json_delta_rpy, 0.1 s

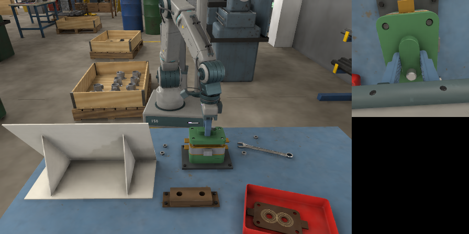R 468 192 132, 1 -1 -100, -99 -11 -1, 30. Base. Camera 1234 164 635, -86 -10 -51, -11 99 -1

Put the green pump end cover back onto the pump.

{"arm": {"position": {"x": -0.2, "y": 0.3, "z": -3.8}, "grip": 0.00}}
